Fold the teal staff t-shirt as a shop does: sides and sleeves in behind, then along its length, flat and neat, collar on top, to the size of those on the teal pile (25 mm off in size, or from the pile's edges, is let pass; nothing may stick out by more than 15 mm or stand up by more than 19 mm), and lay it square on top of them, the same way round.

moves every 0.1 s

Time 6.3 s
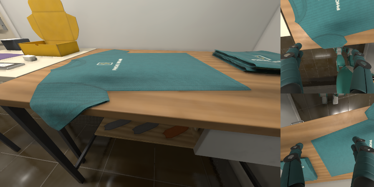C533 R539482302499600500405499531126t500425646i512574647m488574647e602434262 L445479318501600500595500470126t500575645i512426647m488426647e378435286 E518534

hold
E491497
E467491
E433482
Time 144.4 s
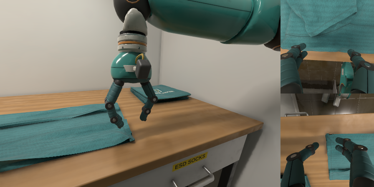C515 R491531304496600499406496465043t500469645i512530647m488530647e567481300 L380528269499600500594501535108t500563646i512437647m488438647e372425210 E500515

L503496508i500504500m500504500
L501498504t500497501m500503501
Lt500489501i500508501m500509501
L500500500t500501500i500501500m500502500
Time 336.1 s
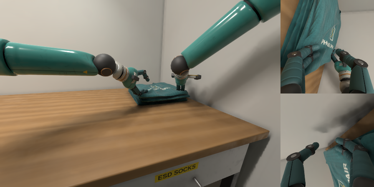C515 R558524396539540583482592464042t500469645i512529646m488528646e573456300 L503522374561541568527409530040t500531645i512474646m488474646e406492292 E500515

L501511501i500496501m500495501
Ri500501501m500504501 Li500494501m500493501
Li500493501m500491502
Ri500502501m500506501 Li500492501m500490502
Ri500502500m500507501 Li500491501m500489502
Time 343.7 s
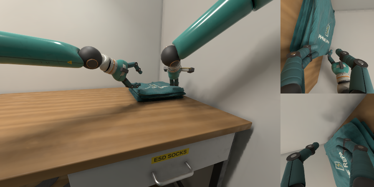C515 R547516392539541582482591463044t500469645i512530647m488530646e568451299 L492513376566534567524406524044t500531645i512470647m488470647e397485288 E500515

R499514500 L465509498503503497500
R500516500 L468516497503503496500
R500514500 L473516498503503496500
R500511500 L481517499502503497500
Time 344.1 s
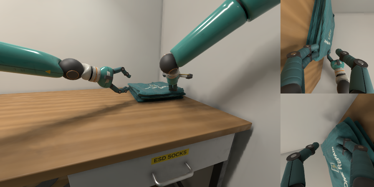C515 R546523392539541582482591463043t500469645i512530647m488530647e567456300 L478519375570527566519404519044t500531645i512470647m488470647e388484282 E500515

R500507500 L488515501502503498500
R500505500 L493515501502502498500
L495515501502501498500
Ri500502500m500504500 L496514501501501499500
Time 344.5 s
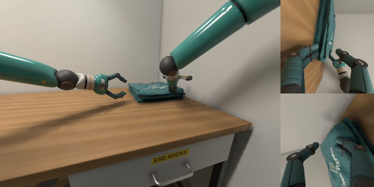C515 R546524392539541583482591463041t500469645i512528647m488527646e566457301 L474525375573522564517403515044t500531645i512470647m488470647e388485282 E500515

Rm500504501 L498511501501501499500e502508500
Ri500503500m500505501 L499508501501501499500e501508499
Rm500506501 L500506500
R501500500i500504500 L500501501
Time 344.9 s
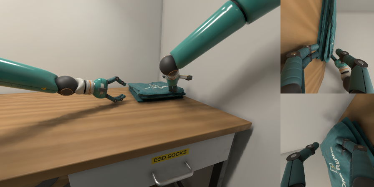C515 R546524392539541582482591463041t500469645i512528646m488527646e567457301 L473528375574521563516402513044t500531645i512470647m488470647e389487282 E500515

R501497500i500504500
R501493500i500504500m500506500
R500488500m500505500
R500485500i500501500
